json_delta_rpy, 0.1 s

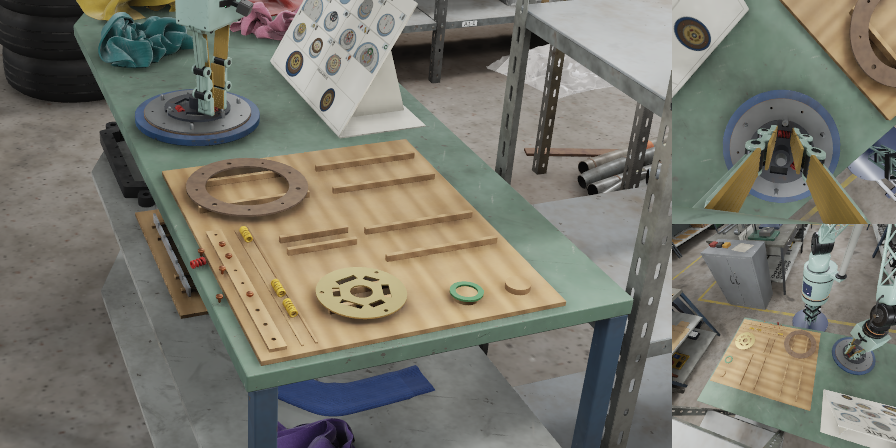R 408 691 58, 0 0 -100, -23 -97 0, 28. Base. Camera 1235 -1117 919, -26 83 -50, 95 32 4

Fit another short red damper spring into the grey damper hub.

{"arm": {"position": {"x": 0.0, "y": 0.0, "z": 6.9}, "grip": 0.21}}
